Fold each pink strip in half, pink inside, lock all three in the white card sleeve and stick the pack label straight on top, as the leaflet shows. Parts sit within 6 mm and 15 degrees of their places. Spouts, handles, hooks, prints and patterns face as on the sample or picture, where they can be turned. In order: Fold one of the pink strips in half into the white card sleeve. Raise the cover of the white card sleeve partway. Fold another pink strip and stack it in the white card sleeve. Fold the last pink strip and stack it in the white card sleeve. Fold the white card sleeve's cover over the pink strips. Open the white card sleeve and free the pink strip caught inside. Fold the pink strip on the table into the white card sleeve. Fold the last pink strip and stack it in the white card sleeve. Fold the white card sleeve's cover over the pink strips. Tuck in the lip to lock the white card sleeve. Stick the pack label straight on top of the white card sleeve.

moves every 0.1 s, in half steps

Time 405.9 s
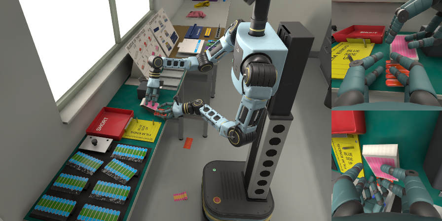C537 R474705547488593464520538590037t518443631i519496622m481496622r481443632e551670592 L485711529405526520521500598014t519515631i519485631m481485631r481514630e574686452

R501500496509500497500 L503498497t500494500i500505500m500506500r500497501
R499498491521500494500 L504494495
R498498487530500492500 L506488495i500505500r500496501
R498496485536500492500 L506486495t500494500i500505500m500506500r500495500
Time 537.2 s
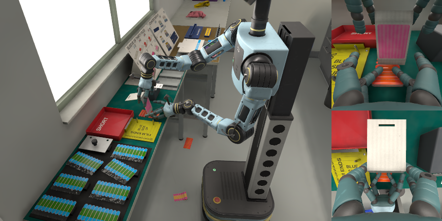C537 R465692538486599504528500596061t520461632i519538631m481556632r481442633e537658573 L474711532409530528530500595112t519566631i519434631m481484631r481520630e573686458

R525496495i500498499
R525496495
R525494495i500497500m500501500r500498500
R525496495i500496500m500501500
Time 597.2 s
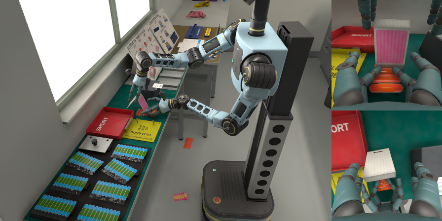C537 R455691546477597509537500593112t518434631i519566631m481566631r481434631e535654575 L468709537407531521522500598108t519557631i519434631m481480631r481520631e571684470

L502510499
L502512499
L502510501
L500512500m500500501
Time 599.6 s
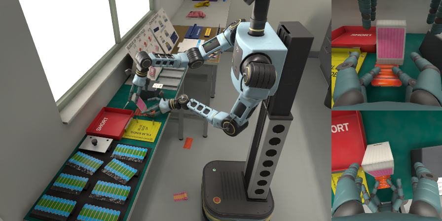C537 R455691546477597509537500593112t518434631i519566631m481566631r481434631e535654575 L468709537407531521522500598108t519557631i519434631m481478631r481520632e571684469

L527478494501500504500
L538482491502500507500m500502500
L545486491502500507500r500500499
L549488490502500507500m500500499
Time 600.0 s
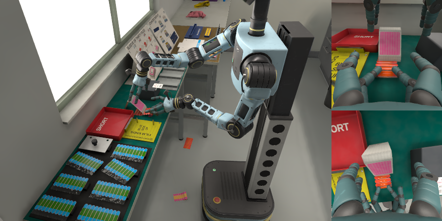C537 R455691546477597509537500593112t518434631i519566631m481566631r481434631e535654575 L475706535406528521522500598108t519557631i519434631m481481631r481520631e575686466

L549490490502500507500
L543490490500500506500
L534492492500500506500
L523494494
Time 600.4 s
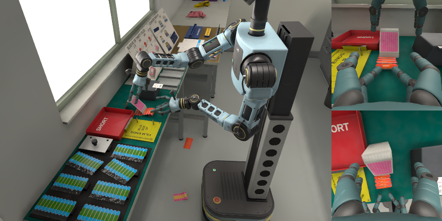C537 R456691546477597509537500593112t518434631i519566631m481566631r481434631e535654575 L481705534406525521522500598108t519557631i519434631m481480631r481520631e581686463

hold
hold
hold
hold
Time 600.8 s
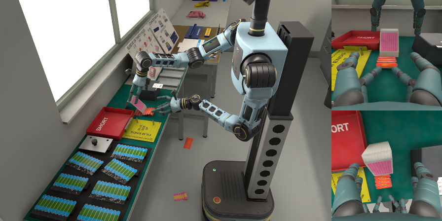C537 R455691546477597509537500593112t518434631i519566631m481566631r481434631e535654575 L482705534405524521522500598108t519557631i519434631m481480631r481520631e582686462

hold
hold
hold
hold
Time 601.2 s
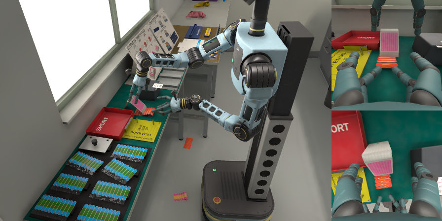C537 R455691546477597509537500593112t518434631i519566631m481566631r481434631e535654575 L482705533405524521522500598108t519557631i519434631m481480631r481520631e582686462

hold
hold
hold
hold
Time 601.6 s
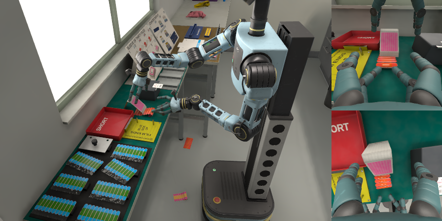C537 R455691546477597509537500593112t518434631i519566631m481566631r481434631e535654575 L482705533405524521522500598108t519557631i519434631m481480631r481520631e582686462

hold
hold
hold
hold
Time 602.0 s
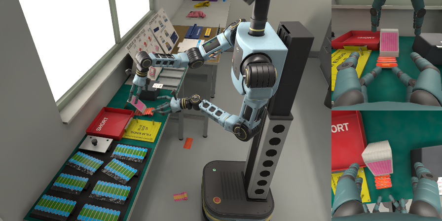C537 R455691546477597509537500593112t518434631i519566631m481566631r481434631e535654575 L482705534405524521522500598108t519557631i519434631m481480631r481520631e582686462

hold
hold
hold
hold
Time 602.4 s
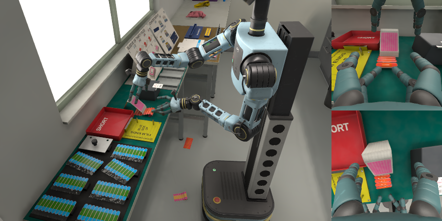C537 R455691546477597509537500593112t518434631i519566631m481566631r481434631e535654575 L482705534405524521522500598108t519557631i519434631m481480631r481520631e582686462

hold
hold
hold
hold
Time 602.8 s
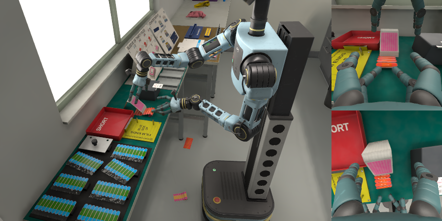C537 R455691546477597509537500593112t518434631i519566631m481566631r481434631e535654575 L482705533405524521522500598108t519557631i519434631m481480631r481520631e582686462

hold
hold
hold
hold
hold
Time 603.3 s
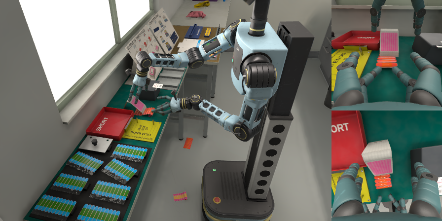C537 R455691546477597509537500593112t518434631i519566631m481566631r481434631e535654575 L482705533405524521522500598108t519557631i519434631m481480631r481520631e582686462

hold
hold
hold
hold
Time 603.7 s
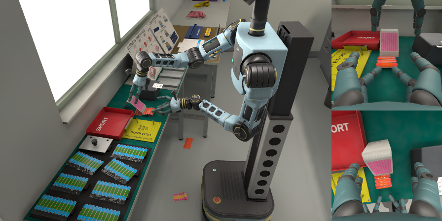C537 R455691546477597509537500593112t518434631i519566631m481566631r481434631e535654575 L482705533405524521522500598108t519557631i519434631m481480631r481520631e582686462

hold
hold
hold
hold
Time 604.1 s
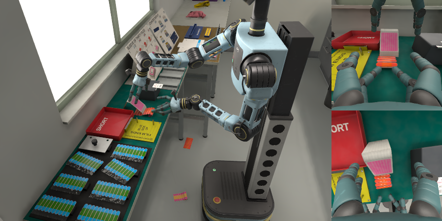C537 R455691546477597509537500593112t518434631i519566631m481566631r481434631e535654575 L482705533405524521522500598108t519557631i519434631m481480631r481520631e582686462

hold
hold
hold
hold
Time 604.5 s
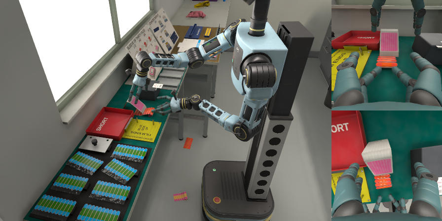C537 R455691546477597509537500593112t518434631i519566631m481566631r481434631e535654575 L482705533405524521522500598108t519557631i519434631m481480631r481520631e582686462

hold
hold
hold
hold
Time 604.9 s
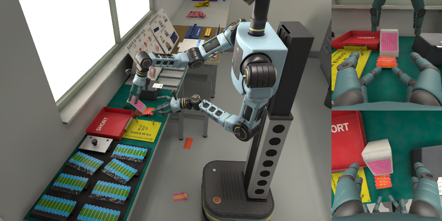C537 R455691546477597509537500593112t518434631i519566631m481566631r481434631e535654575 L482705533405524521522500598108t519557631i519434631m481480631r481520631e582686462

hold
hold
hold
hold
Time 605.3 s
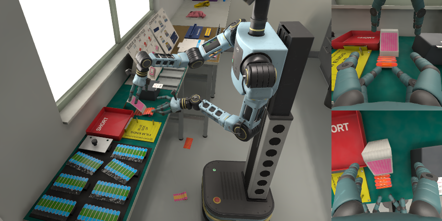C537 R455691546477597509537500593112t518434631i519566631m481566631r481434631e535654575 L482705533405524521522500598108t519557631i519434631m481480631r481520631e582686462

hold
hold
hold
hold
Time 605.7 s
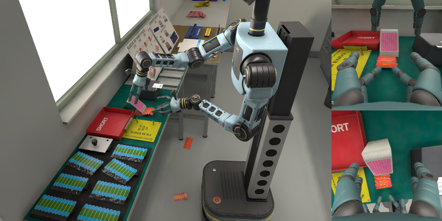C537 R455691546477597509537500593112t518434631i519566631m481566631r481434631e535654575 L482705533405524521522500598108t519557631i519434631m481480631r481520631e582686462

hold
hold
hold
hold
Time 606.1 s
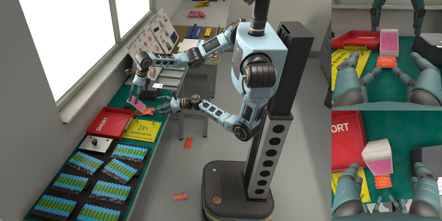C537 R455691546477597509537500593112t518434631i519566631m481566631r481434631e535654575 L482705533405524521522500598108t519557631i519434631m481480631r481520631e582686462

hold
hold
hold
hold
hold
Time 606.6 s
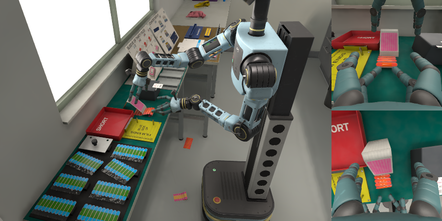C537 R455691546477597509537500593112t518434631i519566631m481566631r481434631e535654575 L482705533405524521522500598108t519557631i519434631m481480631r481520631e582686462

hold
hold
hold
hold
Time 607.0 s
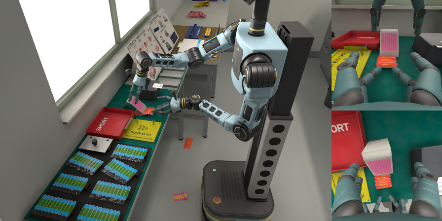C537 R455691546477597509537500593112t518434631i519566631m481566631r481434631e535654575 L482705533405524521522500598108t519557631i519434631m481480631r481520631e582686462

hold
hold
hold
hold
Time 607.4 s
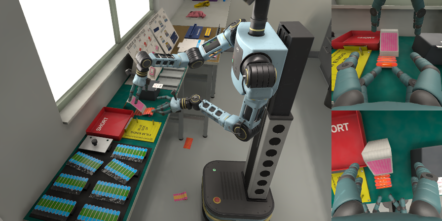C537 R455691546477597509537500593112t518434631i519566631m481566631r481434631e535654575 L482705533405524521522500598108t519557631i519434631m481480631r481520631e582686462

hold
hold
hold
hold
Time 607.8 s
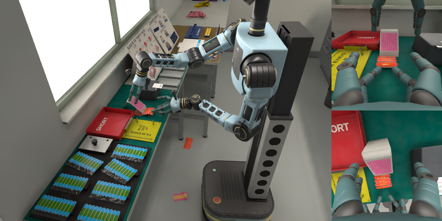C537 R455691546477597509537500593112t518434631i519566631m481566631r481434631e535654575 L482705533405524521522500598108t519557631i519434631m481480631r481520631e582686462

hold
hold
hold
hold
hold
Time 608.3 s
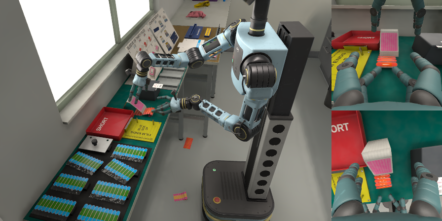C537 R455691546477597509537500593112t518434631i519566631m481566631r481434631e535654575 L482705533405524521522500598108t519557631i519434631m481480631r481520631e582686462

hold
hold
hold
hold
